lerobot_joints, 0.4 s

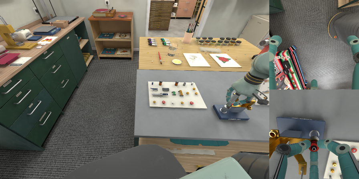R joints 114 99 -113 99 122 -112 -8, 297 -614 99, 0 -1 -100, 71 70 -1, 16, tips 0 -17 146, 14 7 146, -13 7 146. L joints 3 135 5 100 -79 109 -115, 336 443 397, 0 0 -100, 0 -100 0, 142, tips 0 82 147, 71 -41 147, -71 -41 147. Torso joints 408. Base. Head -18 45. Camera 100 -26 565, 67 -22 -71, -31 -95 0
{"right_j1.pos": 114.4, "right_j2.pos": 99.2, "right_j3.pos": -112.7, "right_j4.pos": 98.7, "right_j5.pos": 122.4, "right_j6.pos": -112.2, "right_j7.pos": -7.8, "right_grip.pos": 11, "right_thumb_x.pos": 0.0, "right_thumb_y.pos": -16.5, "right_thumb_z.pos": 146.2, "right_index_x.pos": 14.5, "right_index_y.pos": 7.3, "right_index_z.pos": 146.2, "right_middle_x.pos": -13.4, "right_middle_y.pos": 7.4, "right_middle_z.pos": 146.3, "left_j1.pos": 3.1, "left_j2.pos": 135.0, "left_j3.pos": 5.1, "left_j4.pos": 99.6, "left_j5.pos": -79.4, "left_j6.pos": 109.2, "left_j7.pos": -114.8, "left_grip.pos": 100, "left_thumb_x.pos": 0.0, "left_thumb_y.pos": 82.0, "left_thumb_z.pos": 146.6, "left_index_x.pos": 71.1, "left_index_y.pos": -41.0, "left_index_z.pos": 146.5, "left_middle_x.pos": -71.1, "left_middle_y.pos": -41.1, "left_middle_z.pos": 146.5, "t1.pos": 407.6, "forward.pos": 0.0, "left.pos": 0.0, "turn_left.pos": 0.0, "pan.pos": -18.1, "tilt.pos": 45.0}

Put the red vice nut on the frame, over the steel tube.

{"right_j1.pos": 114.1, "right_j2.pos": 99.0, "right_j3.pos": -113.1, "right_j4.pos": 98.6, "right_j5.pos": 121.9, "right_j6.pos": -111.3, "right_j7.pos": -8.1, "right_grip.pos": 10, "right_thumb_x.pos": 0.0, "right_thumb_y.pos": -16.6, "right_thumb_z.pos": 146.3, "right_index_x.pos": 14.3, "right_index_y.pos": 7.8, "right_index_z.pos": 146.2, "right_middle_x.pos": -13.7, "right_middle_y.pos": 7.8, "right_middle_z.pos": 146.4, "left_j1.pos": 3.1, "left_j2.pos": 135.0, "left_j3.pos": 5.1, "left_j4.pos": 99.6, "left_j5.pos": -79.4, "left_j6.pos": 109.2, "left_j7.pos": -114.7, "left_grip.pos": 100, "left_thumb_x.pos": 0.0, "left_thumb_y.pos": 82.0, "left_thumb_z.pos": 146.6, "left_index_x.pos": 71.1, "left_index_y.pos": -41.0, "left_index_z.pos": 146.5, "left_middle_x.pos": -71.1, "left_middle_y.pos": -41.1, "left_middle_z.pos": 146.5, "t1.pos": 407.6, "forward.pos": 0.0, "left.pos": 0.1, "turn_left.pos": 0.0, "pan.pos": -18.0, "tilt.pos": 45.0}
